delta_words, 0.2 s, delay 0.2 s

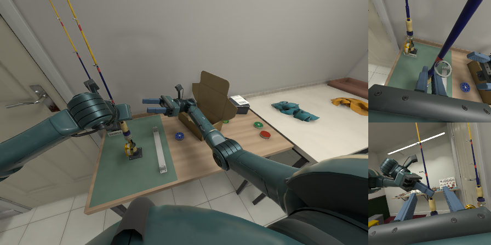R -147 274 419, -83 -31 -46, -48 -3 88, 60. L -241 287 361, -23 65 72, 95 0 30, 10. Base. Head -17 41. Camera 519, 0 66 75, 100 0 0

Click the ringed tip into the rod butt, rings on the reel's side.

R left 1 down 1 away 3 tipaway 0 L right 1 up 1 tipnear 1 cw 1 close 9 B500500500
